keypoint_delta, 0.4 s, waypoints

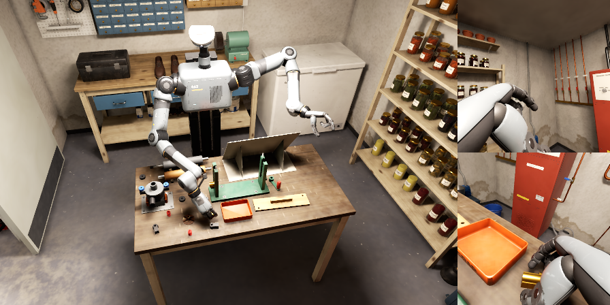R -75 1254 955, 31 93 20, 44 5 -90, 22, tips 17 20 123, 26 73 125, 6 44 75, -13 41 66. L 489 908 1187, 33 57 -75, -81 58 9, 40, tips 17 -8 123, 27 -85 125, 6 -44 75, -13 -40 67. Base. Camera 1288, 1 66 75, 100 -1 0

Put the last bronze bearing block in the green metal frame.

R503512502502501497498500505t500500500i500500500m500500499r500500500 L500500500497503500504498500t500500500i500500500m500500500r500500499
